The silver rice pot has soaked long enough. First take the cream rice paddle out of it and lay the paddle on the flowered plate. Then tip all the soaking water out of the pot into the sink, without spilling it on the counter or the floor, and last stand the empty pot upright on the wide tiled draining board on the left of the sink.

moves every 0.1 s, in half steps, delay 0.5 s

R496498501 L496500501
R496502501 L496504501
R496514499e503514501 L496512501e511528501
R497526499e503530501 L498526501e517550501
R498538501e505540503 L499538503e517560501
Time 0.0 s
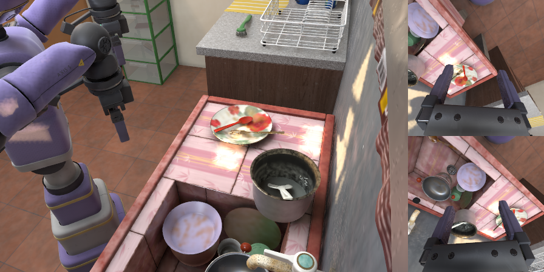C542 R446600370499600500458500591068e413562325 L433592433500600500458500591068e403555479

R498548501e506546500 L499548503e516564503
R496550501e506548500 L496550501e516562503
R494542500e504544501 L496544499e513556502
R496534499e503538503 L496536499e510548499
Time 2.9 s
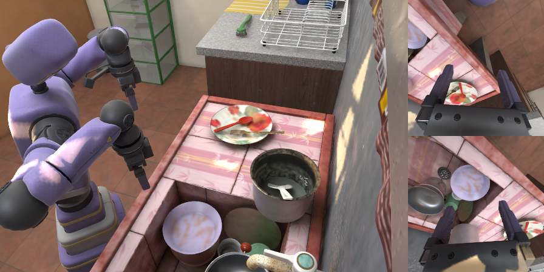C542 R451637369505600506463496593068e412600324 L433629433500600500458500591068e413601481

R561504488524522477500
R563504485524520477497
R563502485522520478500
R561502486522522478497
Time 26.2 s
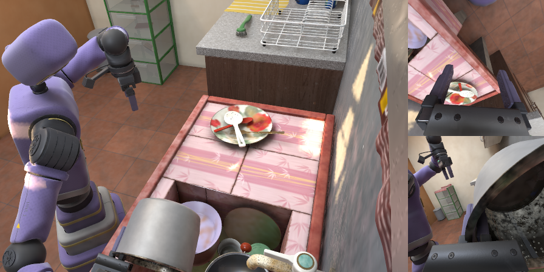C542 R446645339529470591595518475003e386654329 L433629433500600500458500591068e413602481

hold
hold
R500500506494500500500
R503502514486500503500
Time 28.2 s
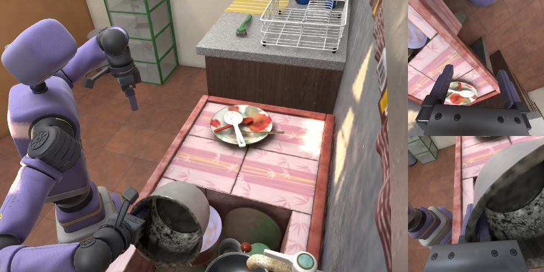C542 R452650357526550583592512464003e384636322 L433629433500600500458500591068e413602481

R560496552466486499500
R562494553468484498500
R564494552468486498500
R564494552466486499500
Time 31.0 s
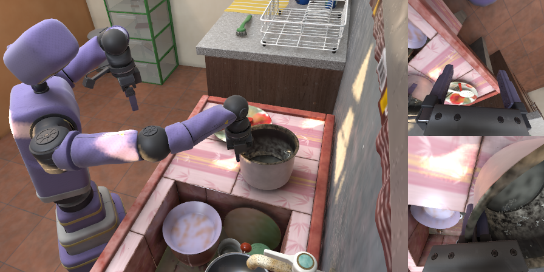C542 R511664404507600499600493505003e458618377 L433629433500600500458500591068e412601481

R494496500499500498533
R494498500500500500500
hold
hold
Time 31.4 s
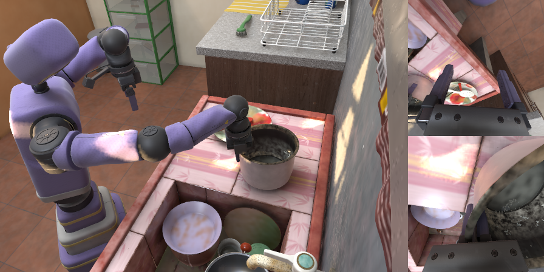C542 R511664404507600499600493504003e458618377 L433629433500600500458500591068e412601481

hold
hold
hold
R491488499499500503500
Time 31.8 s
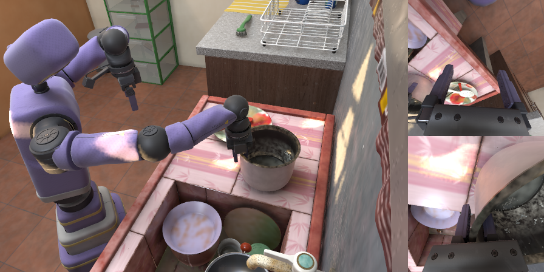C542 R511664404506600499600494504024e458618377 L433629433500600500458500591068e412601481

R491474499
R490456501498500501503
R490438501498500501504
R485426499
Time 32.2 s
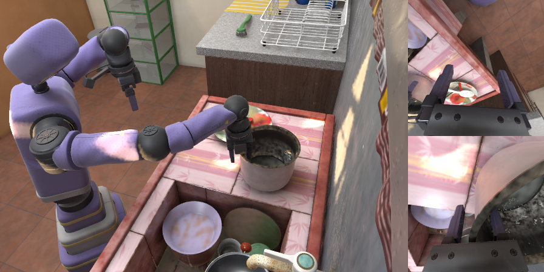C542 R511664404506600499600494504036e458618377 L433629433500600500458500591068e412601481

R477420499
R463424498
R448432496500500500504
R446444495
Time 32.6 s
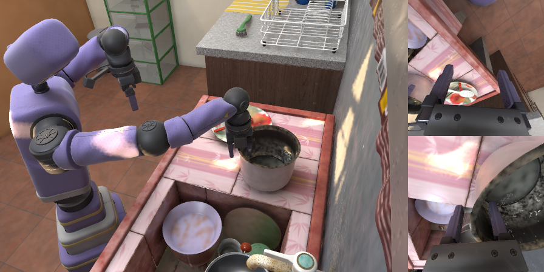C542 R510655404505600498600495504040e457614379 L433629433500600500458500591068e412601481

R450456496
R460470499e492484482
R472480499
R483488499
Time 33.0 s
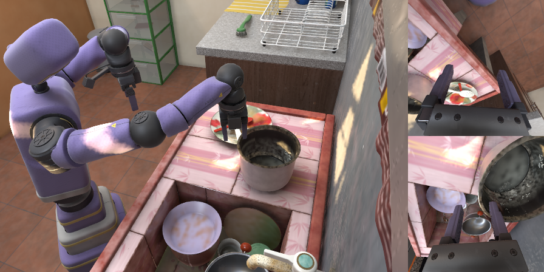C542 R504639404505600498600495505044e456606374 L433629433500600500458500591068e412601481

hold
hold
hold
hold
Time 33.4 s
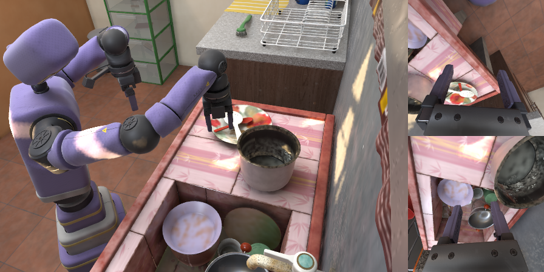C542 R496631403505600498600495505044e454603368 L433629433500600500458500591068e412601481

hold
R492500503
hold
hold
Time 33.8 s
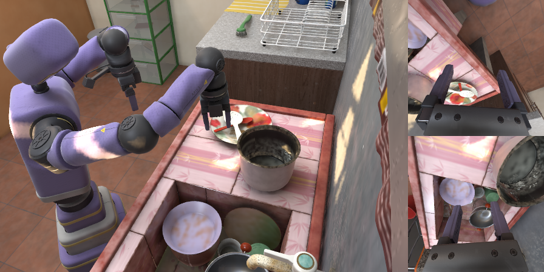C542 R496631403505600498600495505044e454603368 L433629433500600500458500591068e412601481

hold
hold
hold
hold
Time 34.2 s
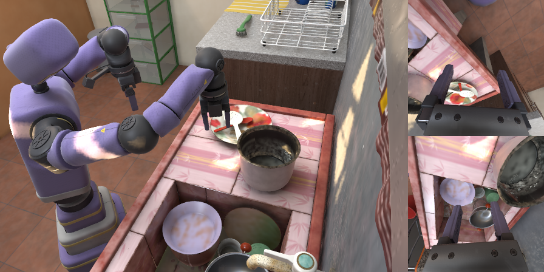C542 R495631403505600498600495505044e454603368 L433629433500600500458500591068e412601481

hold
hold
hold
hold
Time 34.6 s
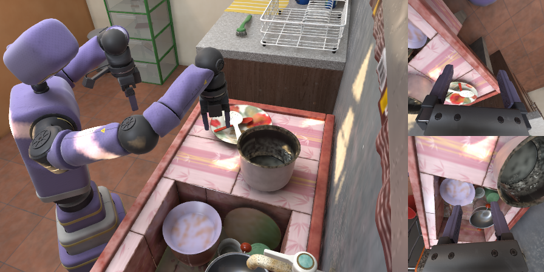C542 R495631403505600498600495505044e454603368 L433629433500600500458500591068e412601481

hold
hold
hold
hold
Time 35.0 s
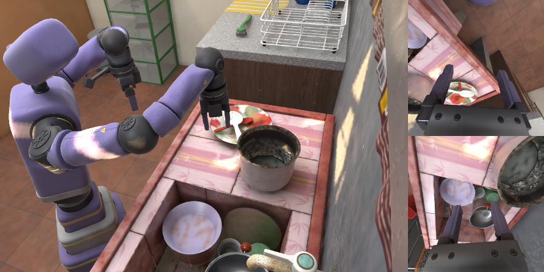C542 R495631403505600498600495505044e454603368 L433629433500600500458500591068e412601481

hold
hold
hold
hold
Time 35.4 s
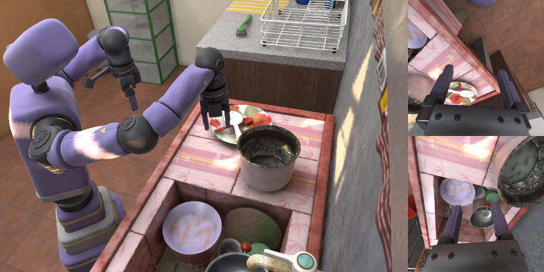C542 R495631403505600498600495505044e454603368 L433629433500600500458500591068e412601481

hold
hold
hold
hold
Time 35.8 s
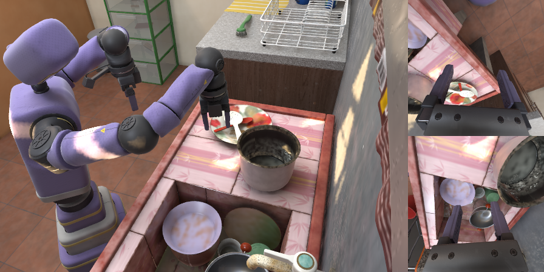C542 R495631403505600498600495505044e454603368 L433629433500600500458500591068e412601481

done
